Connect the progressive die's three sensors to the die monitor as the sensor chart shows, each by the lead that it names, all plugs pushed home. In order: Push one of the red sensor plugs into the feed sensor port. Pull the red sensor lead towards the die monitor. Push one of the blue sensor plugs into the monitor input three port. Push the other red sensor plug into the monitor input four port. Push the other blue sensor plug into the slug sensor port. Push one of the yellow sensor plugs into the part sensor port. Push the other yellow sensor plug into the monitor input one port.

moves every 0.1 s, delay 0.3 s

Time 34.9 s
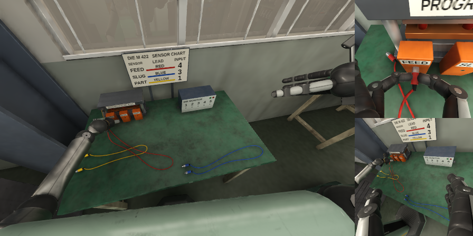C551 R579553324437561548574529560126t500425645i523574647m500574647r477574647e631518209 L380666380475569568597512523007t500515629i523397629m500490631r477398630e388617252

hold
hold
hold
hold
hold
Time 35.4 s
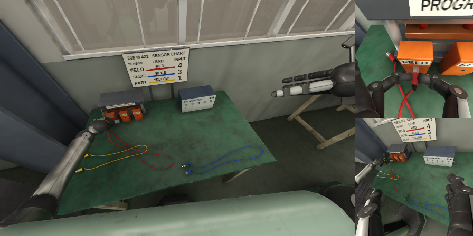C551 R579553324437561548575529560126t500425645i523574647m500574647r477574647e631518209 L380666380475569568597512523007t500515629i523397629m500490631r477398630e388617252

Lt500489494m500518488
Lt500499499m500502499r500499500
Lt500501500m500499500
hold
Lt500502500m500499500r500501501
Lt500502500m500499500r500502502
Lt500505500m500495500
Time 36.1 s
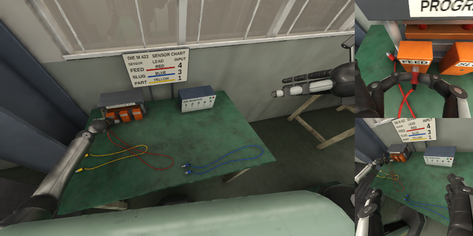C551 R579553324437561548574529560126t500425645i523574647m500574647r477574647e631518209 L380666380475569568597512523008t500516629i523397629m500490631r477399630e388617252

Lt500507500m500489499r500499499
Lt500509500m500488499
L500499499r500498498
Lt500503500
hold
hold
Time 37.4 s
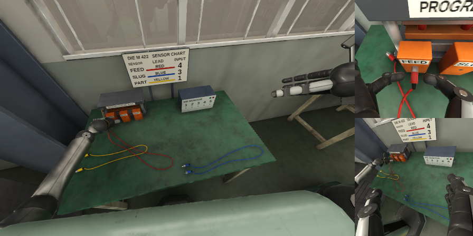C551 R579553324437561548574529560126t500425645i523574647m500574647r477574647e631518209 L380665380475569568597512523032t500526629i523397629m500476631r477398629e387617251

L508479483500495500500e496500490
L511482479501492500500e498502488
L514488477501488500500e498500489
L516495476501484501500
L518500476501483501500
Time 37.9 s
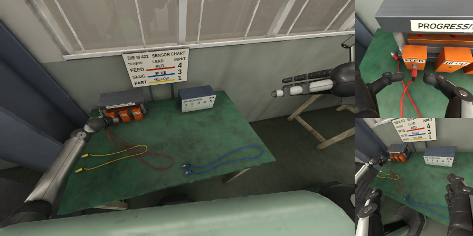C551 R579553324437561548574529560126t500425645i523574647m500574647r477574647e631518209 L383656375473569567596512527032t500526629i523397629m500476631r477398629e386617248

L518504476501482501500i500501500
L518507476501481501500
L516509476501482501500
L514512477500483501500i500499500
L512515481500484501500i500501501
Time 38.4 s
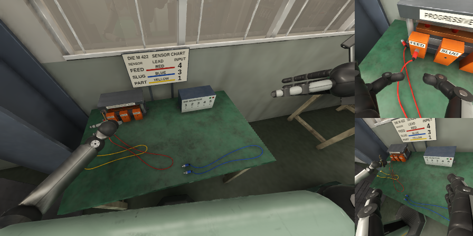C551 R579553324437561548574529560126t500425645i523574647m500574647r477574647e631518210 L391654362454567558584512553032t500526629i523397629m500476631r477398629e380612247

L510518486500487501500i500500501
L507519492500490501500e512502521
L503517495500493500500e512504516
L501513498
L500508499500499500500
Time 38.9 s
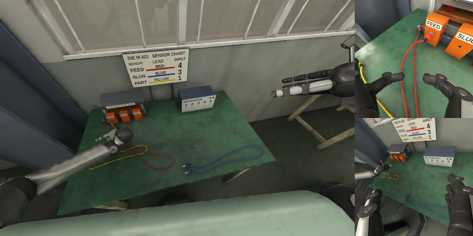C551 R579553324437561548575529560126t500425645i523574647m500574647r477574647e631518209 L399661351437565543564512576032t500526629i523398630m500476631r477398629e377602263

L500503499500499500500
hold
hold
L495502502t500499500m500501500
L490506506
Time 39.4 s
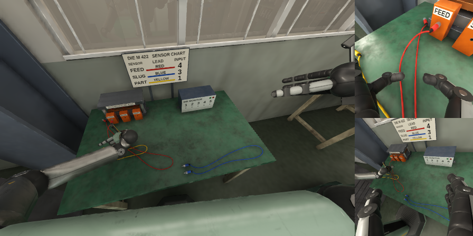C551 R579553324437561548574529560126t500425645i523574647m500574647r477574647e631518209 L399667350434565538559512580032t500526629i523397629m500476631r477398629e381603268

L488509507t500495498i500502501m500508497r500502502e509511498
L489511507t500499500i500500499m500501500r500499500
L493511504i500499499m500502500
L498510500t500493498i500502502m500511496r500503503
L500506499t500500501i500499500m500500501r500501500
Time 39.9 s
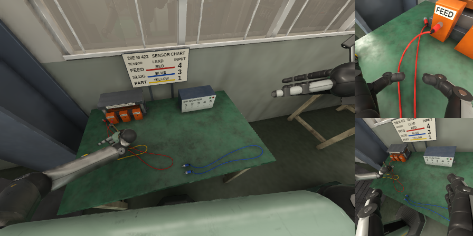C551 R579553324437561548574529560126t500425645i523574647m500574647r477574647e631518209 L397669352434565538559512580030t500525629i523398629m500477631r477398629e383606267

L500503499t500499500m500502500
Lt500501501m500495502r500497497
Lm500497501r500498498
L500500499
hold
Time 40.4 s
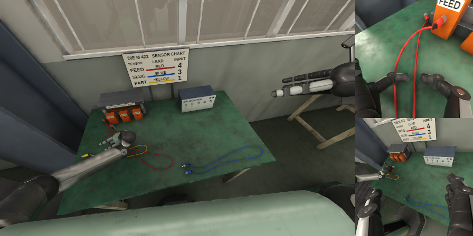C551 R579553324437561548574529560126t500425645i523574647m500574647r477574647e631518209 L394675353434565538559512580021t500521628i523397629m500483629r477401632e385610265

L499500499
L499501499r500497498
L500503499
L500505499r500496496
L500505499r500497497
L500504499
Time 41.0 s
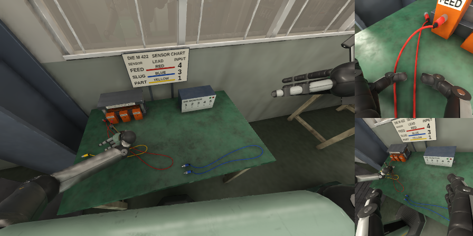C551 R579553324437561548574529560126t500425645i523574647m500574647r477574647e631518209 L394675353434565538559512580023t500521629i523397629m500480630r477401633e386610265

L500499499r500498498
Lt500501501r500499499
hold
hold
hold
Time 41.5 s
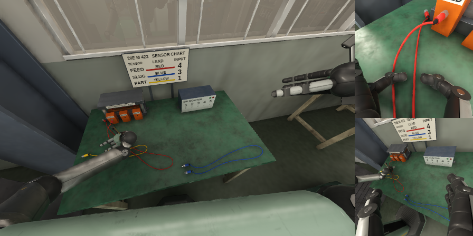C551 R579553324437561548574529560126t500425645i523574647m500574647r477574647e630518210 L395677353434565538559513580023t500521628i523397629m500480630r477398629e387611265

hold
L499500499r500500501
L499501499
L499503499
L499505499
L499499499r500499499
hold
Lr500499499
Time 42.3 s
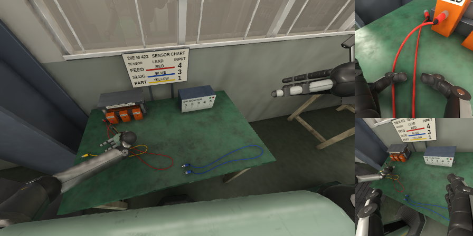C551 R579553324437561548574529560126t500425645i523574647m500574647r477574647e630518210 L394677354434565538559512580023t500521628i523397629m500480630r477397629e387611265

Lr500501501
hold
Lr500501501
Lt500498500m500502500r500499499
L500502499t500495500m500505500
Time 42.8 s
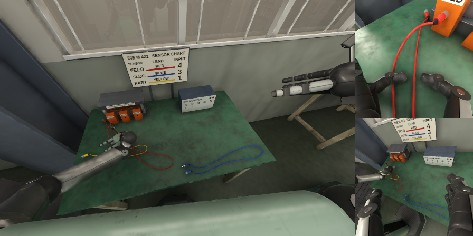C551 R579553324437561548574529560126t500425645i523574647m500574647r477574647e631518209 L395677353434565538559512580023t500521629i523397629m500480630r477398629e387611265

L500503499
L499504498t500496500m500505500
L499505498t500497500m500505500e506505500
L499505498m500505500
L499506498t500497500m500505500
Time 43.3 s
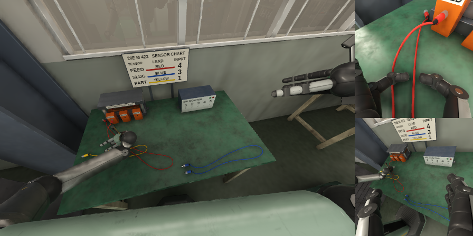C551 R579553324437561548574529560126t500425645i523574647m500574647r477574647e630518210 L394677354434565538559512580016t500518629i523397629m500484630r477397629e387611265

Lt500497501m500505500
Lt500497501m500505500r500501501
Lt500497501m500505500
Lt500497501
Lt500497501m500505500
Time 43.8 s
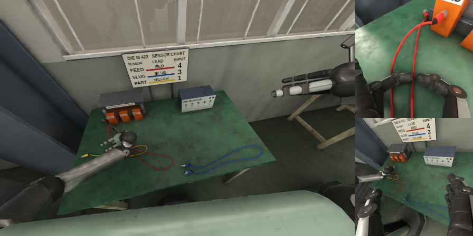C551 R579553325437561548574529560126t500425645i523574647m500574647r477574647e630518210 L394677354434565538559512580005t500514628i523397629m500491630r477396628e388612265

Lt500497501m500505500
Lt500496501m500505500
Lm500501500
Lt500496501
Lt500501500m500502499
L498505497t500493495i500502502m500514490r500503503
Lt500487490i500505504m500524481r500506505
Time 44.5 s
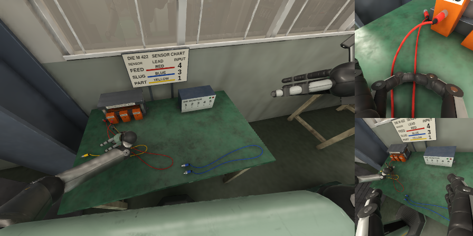C551 R579553325437561548574529560126t500425645i523574647m500574647r477574647e630518210 L394677354434565538559512580000t500509629i523397629m500496631r477396628e388612266

Lt500482486i500507506m500529474r500508507
Ri500506498r500506498 Li500506505
Ri500516492r500516492 Li500506505r500506505
Ri500516492r500516492 Li500506505r500508507
Ri500522486r500522486 Li500506504m500528474
Ri500516488r500516488 Lr500507506
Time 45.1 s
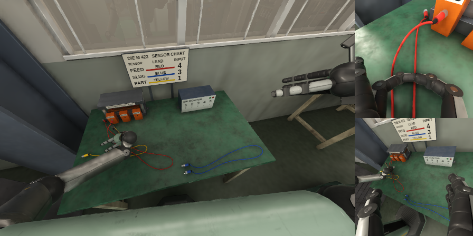C551 R579553325437561548574529560126t500425645i523577646m500574647r477577646e630518210 L394677354434565538559513580000t500509628i523404635m500497630r477398629e388612266

Ri500509493r500509493 Li500504502r500508507
Ri500504496r500504496 Li500505503r500509507
Li500505503
Ri500504496r500504496 Li500505503r500508506
Lr500506505
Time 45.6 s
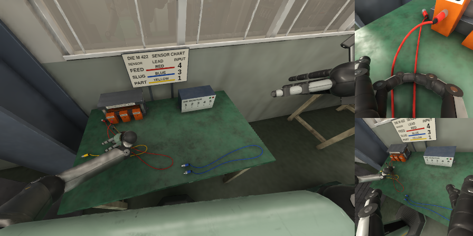C551 R579553325437561548574529560126t500424645i523599632m500574647r477599632e630518210 L394677354434565538558513580000t500509628i523412640m500497630r477398630e388612266

Ri500504496r500504496
R498500500499500500500
R497501500498501501500 Li500501500
R496502501497503502500
R495503501495504503500 Li500501500
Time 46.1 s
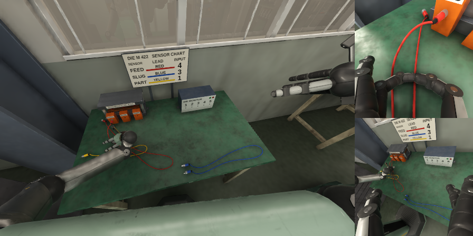C551 R579553325437561548574529560126t500424645i523599632m500574647r477599632e630518210 L394677354434565538559513580000t500509628i523417643m500497630r477398630e388612266

R494505502493504503500 Li500503501
R493507503492505504500i500504496r500504496 Li500504501
R492508503491506505500 Li500503501
R492510503489508506500
R491511503488509506500
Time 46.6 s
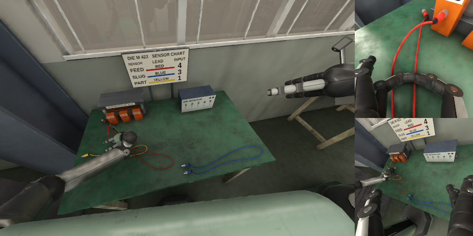C551 R577556326437563546576539552126t500424645i523599633m500574647r477599633e631519213 L394677354434565538559513580000t500509628i523420644m500497630r477398630e388612266

R490512503487510506500i500504496r500504496
R488513504485511507500
R488515504483512508500
R487516504483513508500
R487517503482514508500i500504496r500504496e504503519
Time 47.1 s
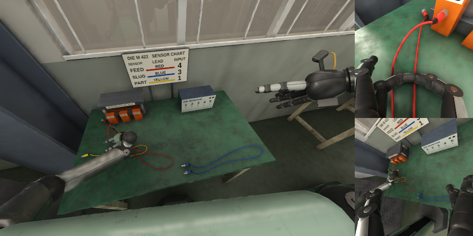C551 R573562328437565542577557528126t500424645i523598633m500574647r477598633e634520219 L394677354434565538559513580000t500509628i523422645m500497630r477398630e388612266

R486518502480514509500
R485519502479516509500
R484520502478517508500
R484521500477518508500i500506494r500506494
R484522499477519508500e504511521
